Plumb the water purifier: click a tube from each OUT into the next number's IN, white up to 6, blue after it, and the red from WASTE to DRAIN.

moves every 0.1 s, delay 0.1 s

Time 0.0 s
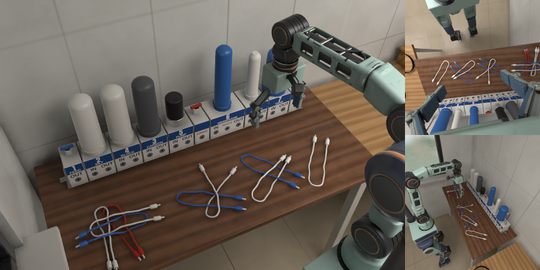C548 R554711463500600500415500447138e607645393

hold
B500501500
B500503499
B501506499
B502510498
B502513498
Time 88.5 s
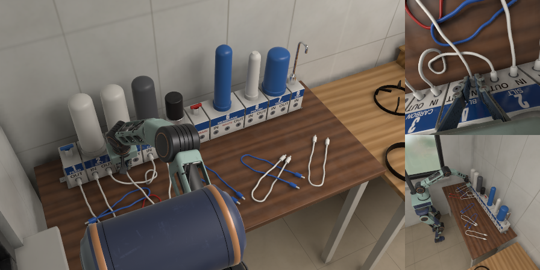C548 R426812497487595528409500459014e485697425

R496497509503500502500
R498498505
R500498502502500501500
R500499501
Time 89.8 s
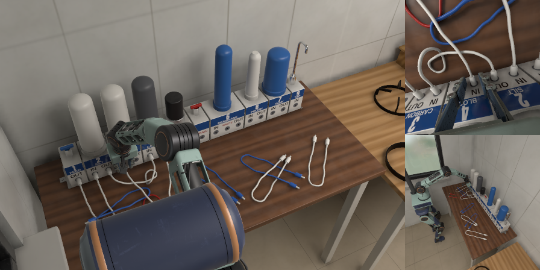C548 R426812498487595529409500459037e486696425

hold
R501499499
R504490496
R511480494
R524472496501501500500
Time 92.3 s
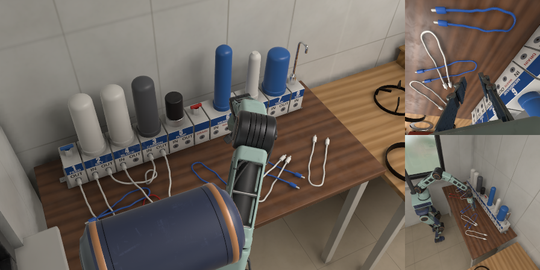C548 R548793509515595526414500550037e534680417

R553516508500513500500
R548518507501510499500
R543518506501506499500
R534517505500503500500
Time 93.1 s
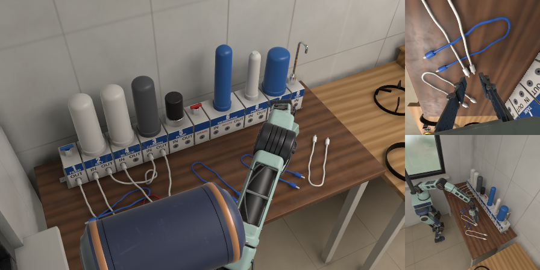C548 R580807513520595522425500567037e547697423

hold
hold
hold
R496506501498500501488
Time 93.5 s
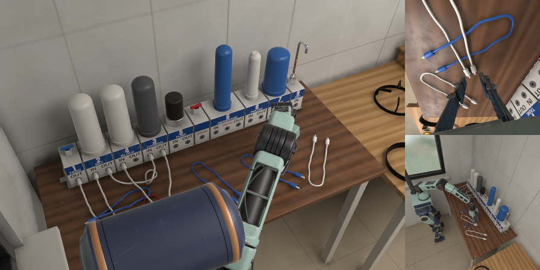C548 R581808513520595523425500567037e546697423

R493514501497500503500
R492520502495499504500
R494520501495499505500
R495519501497500503500
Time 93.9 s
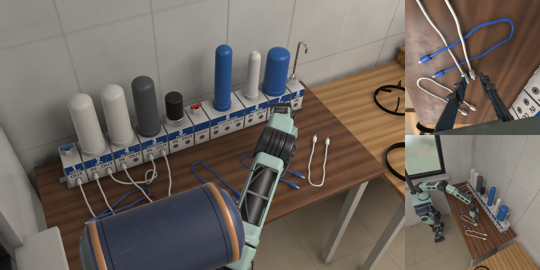C548 R578814514516597517425500566037e548706427

R497516500499500501500
R498512500
R501510500
hold
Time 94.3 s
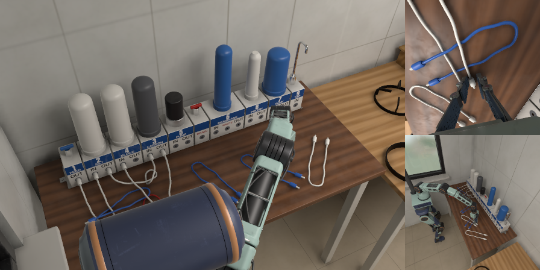C548 R577820514514598515425500566025e548710428

hold
R503500501500499500500
R505499501500498500500
R504500500
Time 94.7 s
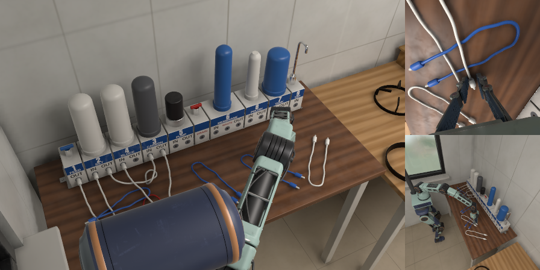C548 R578820514513598516424500565025e549710428

R501501500
hold
R500501500500500500475
hold
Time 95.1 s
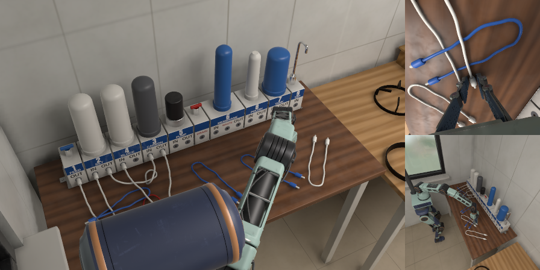C548 R578820514513598516424500565025e549710428

hold
hold
hold
hold
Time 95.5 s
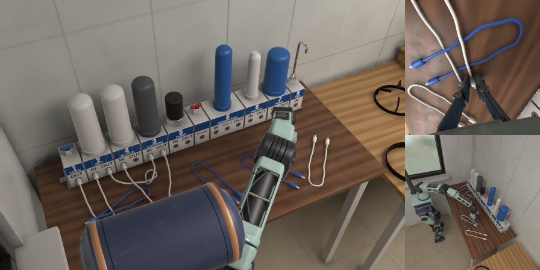C548 R578821514513598516424500565014e549710428

hold
hold
R499488500
R498473499
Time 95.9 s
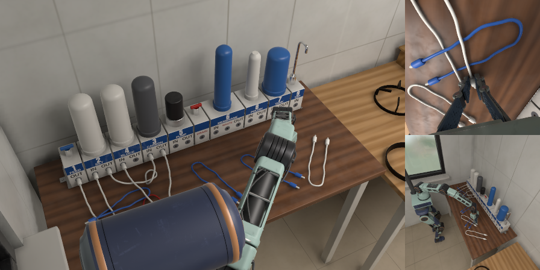C548 R578819514513598516424500565014e549709427

R492457496500499500500e499469488
R485448493500498500500
R479442490500497500500
R474440487500494500500
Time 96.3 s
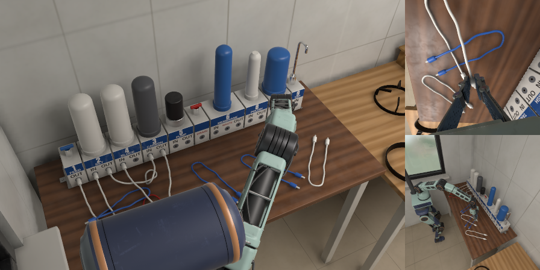C548 R572797511513598517422500562014e546692421

R471441486500492500500
R471442486500490500500
R472442486499489500500
R474440487499489500500
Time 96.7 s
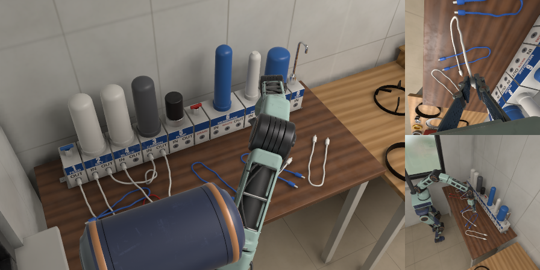C548 R559771505512597520413500550014e540673409

R478438489500489500500e493475474
R480437490500489500500e495479476
R484435492500489500500e494483480
R486436493500489500500e494488485
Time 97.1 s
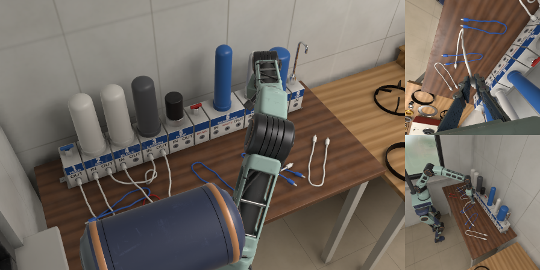C548 R551743501509597523406500535014e536663398

R486436494500489500500e495491488
R484435493501489500500
R473442491501489500500
R461452489500489500500
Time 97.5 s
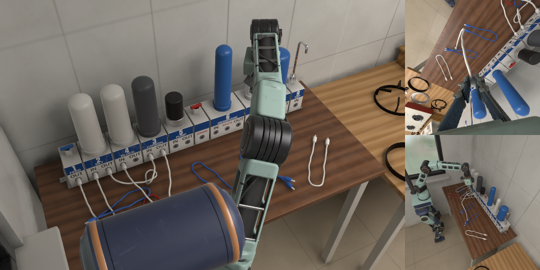C548 R542715498505597526402500519014e532658393

R449469487500489500500
R441485485501489500500
R438499484501489500500
R436506484501489500500
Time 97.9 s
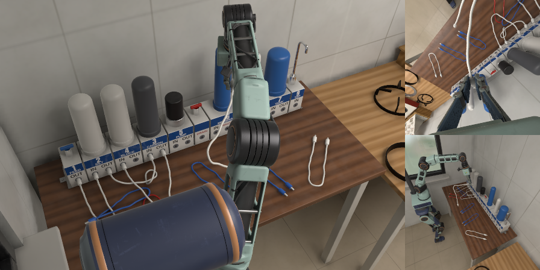C548 R517707492501596527400500502014e524654386

R436510485500489501500
R437512485500489501500
R437517485501489501500e490498495
R440521487501489500500e492499499
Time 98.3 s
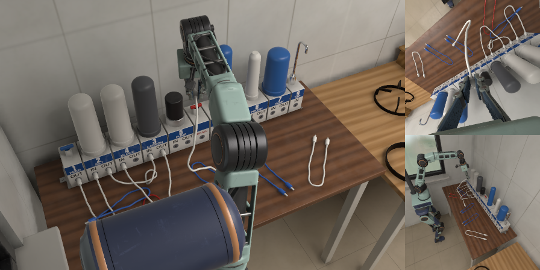C548 R489713485496596528401500485014e518651382

R445530490501489501500e492501504
R450540494501489501500
R461551498501489501500
R471557502500490501500
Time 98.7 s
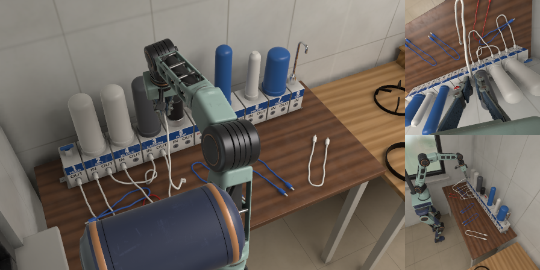C548 R467730482491595529405501469014e515653385

R478563505500492501500
R481563506501494501500
R482564506501496501500
R482564506501498500500e491521532
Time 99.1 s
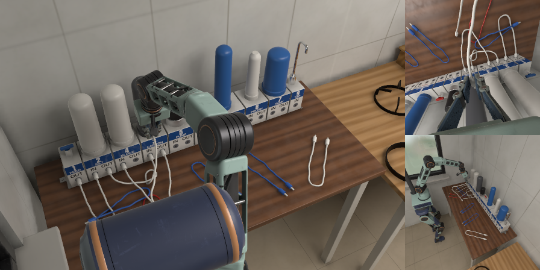C548 R458757485488595528408500460014e512659397

R482566507
R482565507
R482565507
R482563509
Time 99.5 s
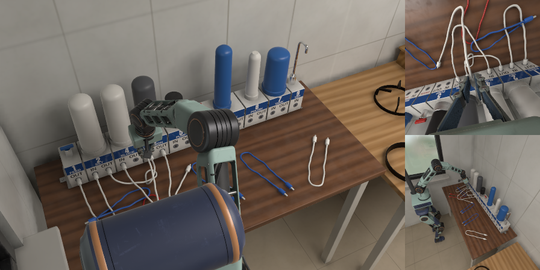C548 R449786487488595528409500459014e505671412

R485557511
R487550512
R489537516
R492528518
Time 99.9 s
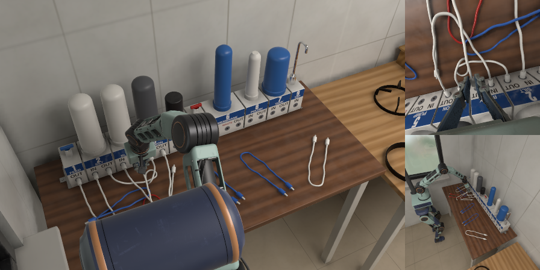C548 R442808492488595528409500459014e496685422

R494518517
R496510513
R498503507
hold
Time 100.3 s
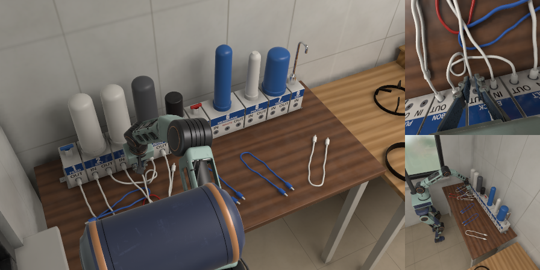C548 R440814498488595528409500459014e493692425

hold
hold
R499500501
R498499503
R497499504
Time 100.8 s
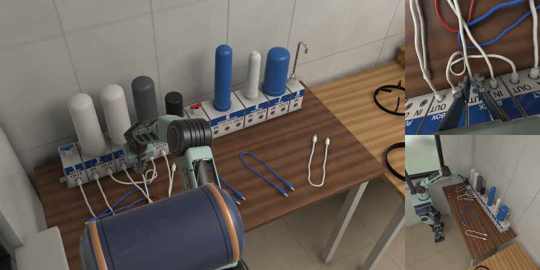C548 R440813498488595528409500459014e493692426

R498500503
R498500503
R498498504
R498499504
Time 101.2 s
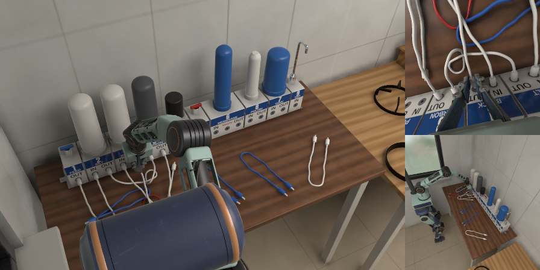C548 R439813500488595528409500459014e493693426

R498500505
hold
hold
hold
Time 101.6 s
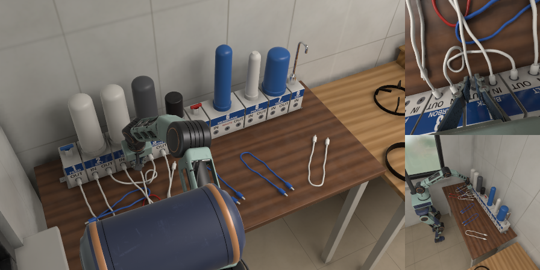C548 R439813500488595528409500459014e493694427

R497499506501500501500
R496498509
R495497510502500501500
R495497512503500502500
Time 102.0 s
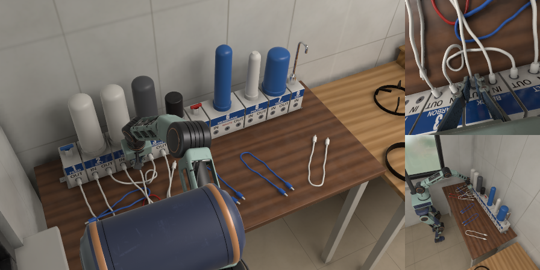C548 R438813502488595527409500459014e493696427

R493496514504499502500
R493496516
R494495513504500502500
R494496512
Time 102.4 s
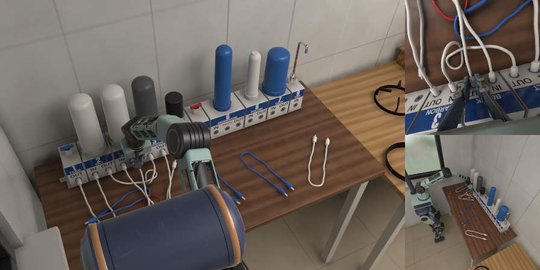C548 R438813503488595527409500459014e492697428

R496496508503500502500
R498497504502500501500e504498500
R499498502e504497500
R500499499501500501500e502497499
